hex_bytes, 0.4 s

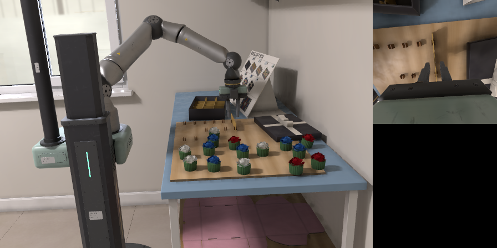R 176 415 1480, 0 100 0, 100 0 0, 25. Camera 475, -2 29 96, 100 6 0

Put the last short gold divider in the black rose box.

7FC7FD90781A8057E4C5C
